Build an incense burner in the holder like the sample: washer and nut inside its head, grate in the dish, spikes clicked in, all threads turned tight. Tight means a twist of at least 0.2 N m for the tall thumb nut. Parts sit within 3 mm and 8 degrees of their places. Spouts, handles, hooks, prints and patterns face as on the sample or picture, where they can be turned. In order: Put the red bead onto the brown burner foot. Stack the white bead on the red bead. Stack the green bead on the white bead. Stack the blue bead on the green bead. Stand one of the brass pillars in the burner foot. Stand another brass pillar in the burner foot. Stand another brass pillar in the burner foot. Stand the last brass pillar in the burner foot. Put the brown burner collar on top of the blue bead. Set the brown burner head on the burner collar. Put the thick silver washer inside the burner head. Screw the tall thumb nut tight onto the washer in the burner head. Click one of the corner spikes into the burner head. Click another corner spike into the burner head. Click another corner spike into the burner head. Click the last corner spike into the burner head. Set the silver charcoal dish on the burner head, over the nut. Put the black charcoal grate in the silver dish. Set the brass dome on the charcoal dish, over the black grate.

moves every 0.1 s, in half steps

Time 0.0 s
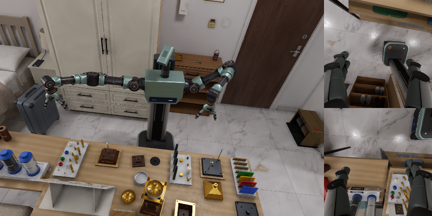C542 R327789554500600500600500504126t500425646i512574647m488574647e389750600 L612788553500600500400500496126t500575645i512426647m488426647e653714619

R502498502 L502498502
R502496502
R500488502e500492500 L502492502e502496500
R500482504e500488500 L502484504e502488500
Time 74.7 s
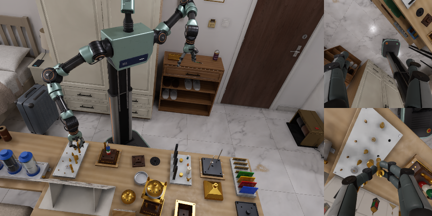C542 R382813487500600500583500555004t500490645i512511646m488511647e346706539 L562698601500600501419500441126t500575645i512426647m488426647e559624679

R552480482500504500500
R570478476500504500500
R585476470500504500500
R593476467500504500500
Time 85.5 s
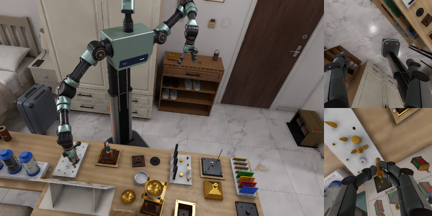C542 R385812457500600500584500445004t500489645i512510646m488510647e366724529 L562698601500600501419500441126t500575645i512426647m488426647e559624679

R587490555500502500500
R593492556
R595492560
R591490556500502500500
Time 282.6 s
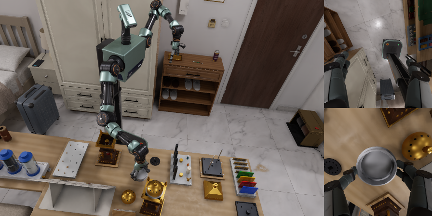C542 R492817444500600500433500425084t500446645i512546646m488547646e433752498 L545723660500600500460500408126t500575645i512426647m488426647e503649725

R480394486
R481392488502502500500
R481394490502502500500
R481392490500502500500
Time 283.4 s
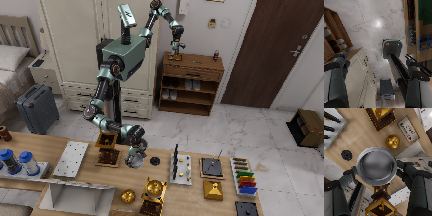C542 R485773440500600499431499427084t500446645i512546646m488547646e419729483 L545723660500600500460500408126t500575645i512426647m488426647e503649725

R488430499
R492452499
R494476501
hold
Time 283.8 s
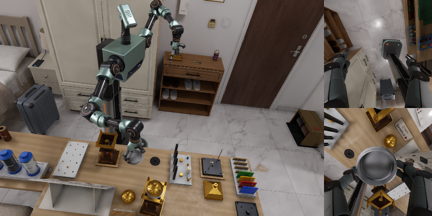C542 R483764439500600500431500428084t500446645i512546646m488547646e418723481 L545723660500600500460500408126t500575645i512426647m488426647e503649725

hold
hold
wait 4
R498498504
hold
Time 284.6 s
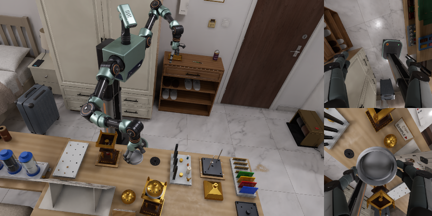C542 R484765440500600500431500428084t500446645i512546646m488547646e418723481 L545723659500600500460500408126t500575645i512426647m488426647e503649725

hold
hold
R496496502 B501502498
B504507490
B510515480
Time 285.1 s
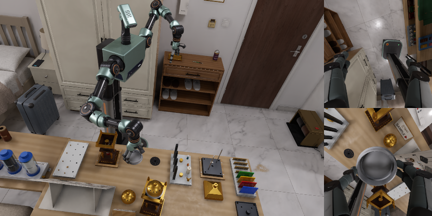C542 R482765440500600500430500429084t500446645i512546646m488547646e417723482 L546723659500600501459501409126t500575645i512426647m488426647e506649725

B515522469
B520529459
B525537449
B530543440
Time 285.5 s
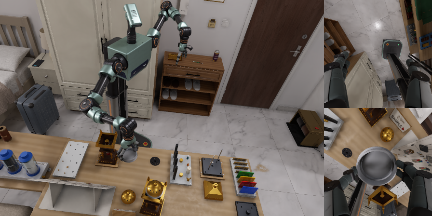C542 R473765444500600500422500437084t500446645i512546646m488547646e414723493 L563723654500600501448501414126t500575645i512426647m488426647e531649725

B533546434
B536549429
B540554423
B541555421
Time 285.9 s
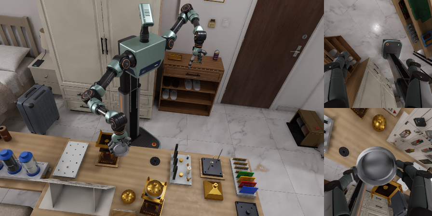C542 R460765453500600500411500455084t500446645i512546646m488547646e412723514 L591723640500600500432500427126t500575645i512426647m488426647e573648716

B542556418
B540555421
B540554422
B539552424
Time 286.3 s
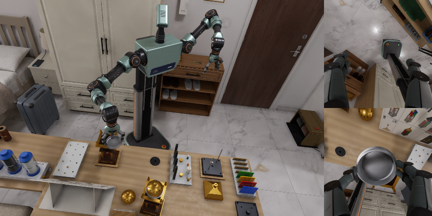C542 R447764467500600500403500478084t500446645i512546646m488547646e414723537 L619724617500600501416500445126t500575645i512426647m488426647e620649695

B536549429
B533546435
B529541442
B524534451
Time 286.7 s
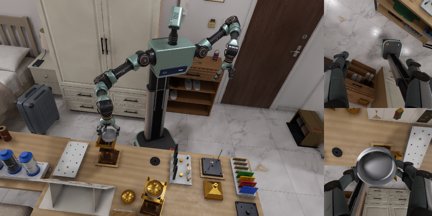C542 R439765480500600500400500497084t500446645i512546646m488547646e421723555 L638724593500600501407500463126t500575645i512426647m488426647e653649669

B518527461
B514521470
B509514480
B504506492
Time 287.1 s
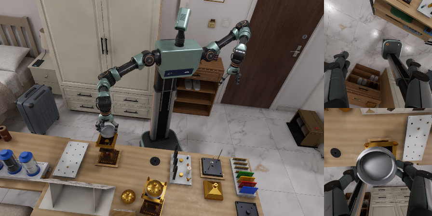C542 R436764486499600500400499507084t500446645i512546646m488547646e424722564 L644724581500600501404500472126t500575645i512426647m488426647e667649655

hold
hold
hold
hold
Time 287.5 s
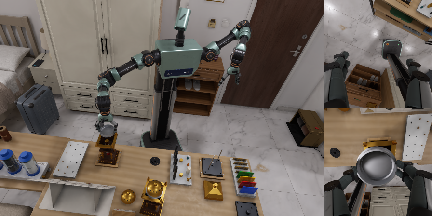C542 R435765487500600500400500507084t500446645i512546646m488547646e425722564 L643723581500600500404500472126t500575645i512426647m488426647e668649655

hold
R500512502
R496528504
R491548507
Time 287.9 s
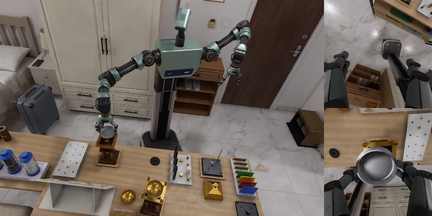C542 R435768487500600500400500507084t500446645i512546646m488547646e425724564 L644723580500600501404500472126t500575645i512426647m488426647e668649655

R489560505
R491554505
R496536502
R498518502
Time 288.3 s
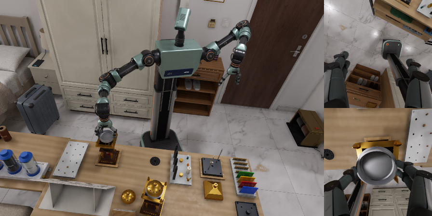C542 R433779487500600500400500507084t500446645i512546646m488547646e426728566 L644723581500600500404500472126t500575645i512426647m488426647e668649655

hold
hold
hold
hold
hold
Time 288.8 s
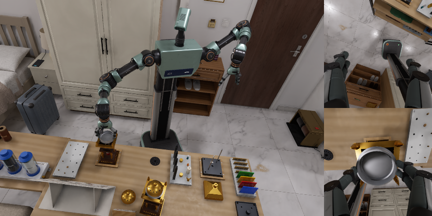C542 R433780487500600500400500507084t500446645i512546646m488547646e426728566 L644723581500600501404500472126t500575645i512426647m488426647e668649655

R498502504502500502500
R496508504504500502500
R496510504
R498510502
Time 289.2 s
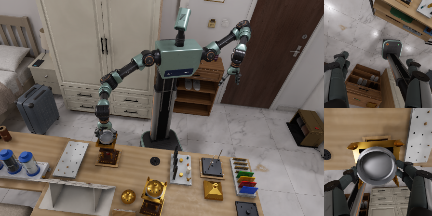C542 R433782487499600502400499507084t500446645i512546646m488547646e427730565 L644723580500600501404500472126t500575645i512426647m488426647e668649655

R498510502
R500508504
hold
hold
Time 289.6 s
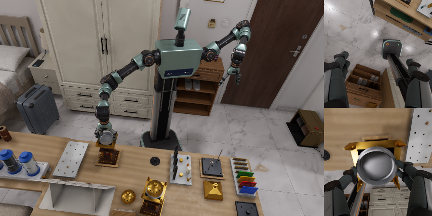C542 R433784487499600502400499507084t500446645i512546646m488547646e428731566 L644723581500600500404500472126t500575645i512426647m488426647e668649655

R500498502
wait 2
R500502502
R500508504
R500506504
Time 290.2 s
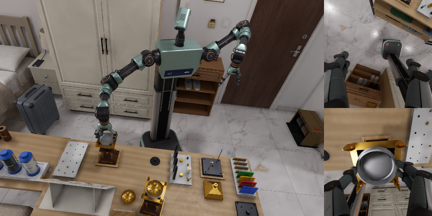C542 R432785487499600502400499507084t500446645i512546646m488547646e428732566 L644723581500600501404500472126t500575645i512426647m488426647e668649655

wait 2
Rt500513501i500490500m500490500
Rt500504500i500497500m500497500
R500496502t500499500i500501500m500501500
Rt500498500i500502500m500502500
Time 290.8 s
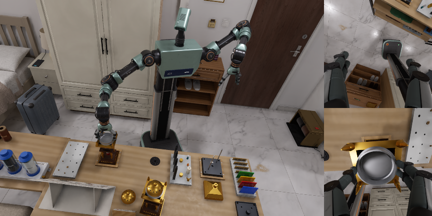C542 R432786487499600502400499507086t500444645i512547646m488548647e428732566 L644723581500600501404500472126t500575645i512426647m488426647e668649655

Rt500497500i500503500m500503500
Rt500496500i500504500m500504500
Rt500495500i500509500m500508500
Rt500499500
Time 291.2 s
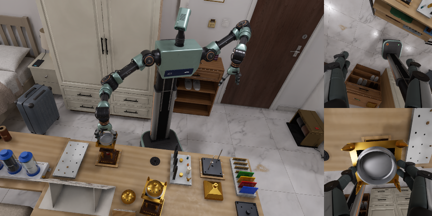C542 R432786487499600502400499507096t500440645i512552647m488552647e428732566 L644723581500600501404500472126t500575645i512426647m488426647e668649655

R500490502t500501500i500505500
R500480502t500502500
R500474502t500502500
R500474504
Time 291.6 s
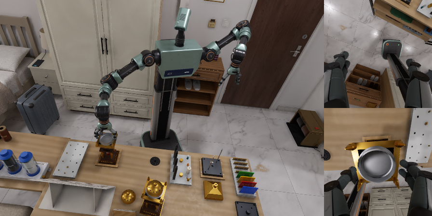C542 R432783487499600502400499507099t500441645i512557647m488557647e428730565 L644723581500600501404500472126t500575645i512426647m488426647e668649655

R500480504
hold
R500496502
hold
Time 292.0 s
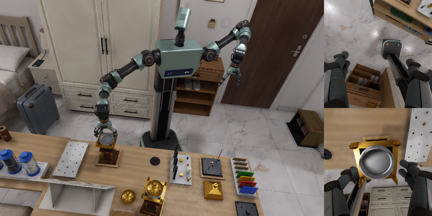C542 R432780487499600502400499507098t500442645i512557647m488557647e427729565 L644723581500600500404500472126t500575645i512426647m488426647e668649655

hold
hold
R516490500t500506500i500494500m500494500
R534482498t500512500i500488500m500488500
R560478497498500498500i500488500m500488500
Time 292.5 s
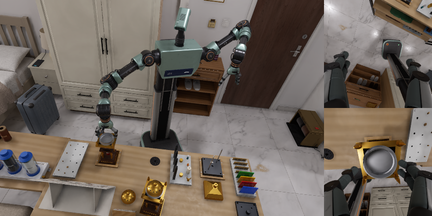C542 R436779487499600502400499507087t500447645i512551647m488551647e428730564 L644723581500600500404500472126t500575645i512426647m488426647e668649655

R582478495496500498500t500508500i500488500m500488500
R598484495496500498500t500505500i500488500m500488500
R602496496496500496500t500504500i500488500m500488500
R604512498496500496500t500506500i500488500m500488500
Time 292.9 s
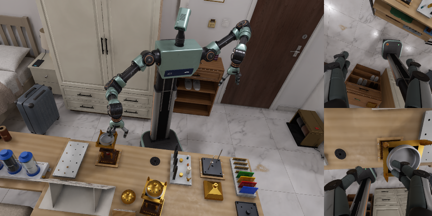C542 R455776485501600499400501507064t500456645i512537647m488537647e437739560 L644723581500600501404500472126t500575645i512426647m488426647e668649655

R602526498t500509500i500488500m500488500
R597544501498500498500t500512500i500488500m500488500
R591556502t500512500i500488500m500488500
R581566503t500512500i500490500m500490500
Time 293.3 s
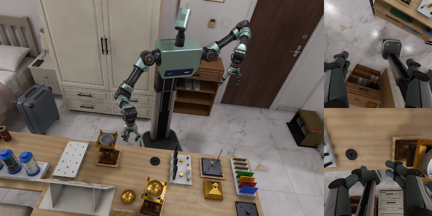C542 R476785485502600497400502507038t500468645i512523647m488523647e454753558 L644723580500600501404500472126t500575645i512426647m488426647e668649655

R577574503t500512500i500495500m500495500
R573578504t500512500i500496500m500496500
R571576504t500502499i500496499m500496499
R569576502500498502500t500502500i500498500m500499500
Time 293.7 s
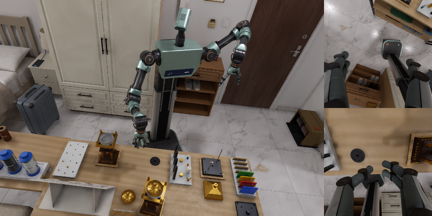C542 R492801485502600497400502507019t500480645i512516647m488516647e472763561 L644723581500600500404500472126t500575645i512426647m488426647e668649655

R571578502502500502500t500502499i500498499m500498499
R573578502502500502500t500508498i500495498m500495498
R572574500t500499500i500500501m500499500
R570570500500500502500t500502500i500498500m500497500
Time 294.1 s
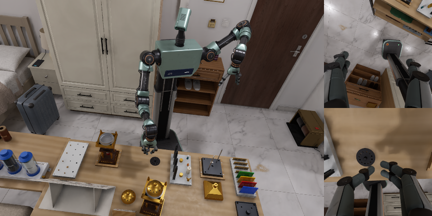C542 R508818485500600499400500507012t500484644i512513646m488513645e488767562 L644723581500600500404500472126t500575645i512426647m488426647e668649655

R564562501t500499501i500503501m500503501
R548548501500500500500t500503500i500498499m500499500
R528530501t500500501i500502501m500503501
R512514501
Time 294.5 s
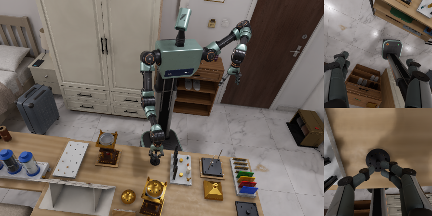C542 R519829484500600500400500507013t500484645i512514646m488514646e498766561 L644724581500600500404500472126t500575645i512426647m488426647e668649655

hold
Ri500501500
hold
hold
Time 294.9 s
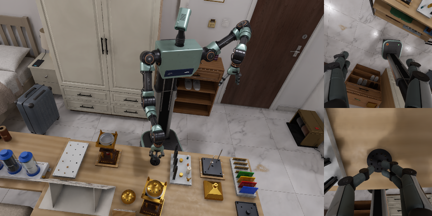C542 R519830484500600500400500507016t500483645i512515647m488516647e499766561 L644723581500600500404500472126t500575645i512426647m488426647e668649655

hold
R496498500
hold
R496498500
hold
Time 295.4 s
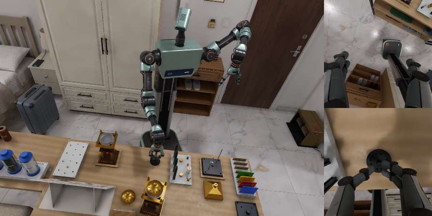C542 R519830484500600500400500507016t500483645i512516647m488516647e498766561 L644723581500600500404500472126t500575645i512426647m488426647e668649655

hold
hold
R500508500
R500516500502498500500
R500522502
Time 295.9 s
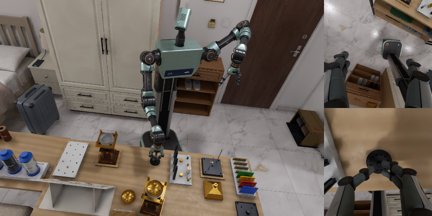C542 R519832484500600500400500506016t500483645i512516647m488516647e499765560 L644723581500600500404500472126t500575645i512426647m488426647e668649655

R498524500
R498522502
R498516500
R498508502
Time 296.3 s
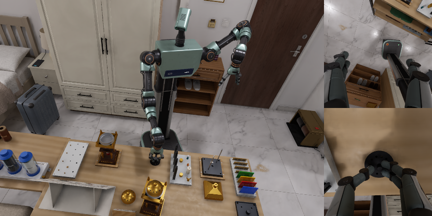C542 R519837484500600501400500506016t500483645i512516647m488516647e499765560 L644723581500600500404500472126t500575645i512426647m488426647e668649655

hold
hold
R498500500t500505500i500495500m500495500
hold
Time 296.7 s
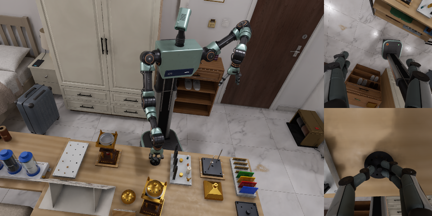C542 R519837484500600501400500506011t500485645i512514647m488514647e499765560 L644723581500600500404500472126t500575645i512426647m488426647e668649655

Rt500505500i500495500m500494500
Rt500505500i500494500m500494500
Rt500505500i500494500m500494500
Rt500499500i500494500m500494500
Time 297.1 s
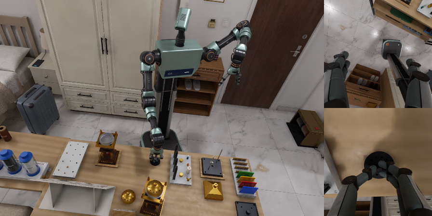C542 R519837484500600501400500506003t500489646i512509648m488509648e499765559 L644723581500600500404500472126t500575645i512426647m488426647e668649655

Rt500503498i500498498m500497498
R500500502t500507497i500497497m500496497
Rt500508497i500498498
R498496502i500496499
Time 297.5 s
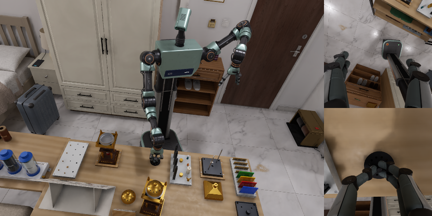C542 R519837484500600501400500506002t500490645i512508646m488509647e499765559 L644723581500600500404500472126t500575645i512426647m488426647e668649655

R492482503m500495499
R484466502500498500500i500495498m500495498
R462452500498494500500
R438442503500494500500t500505498
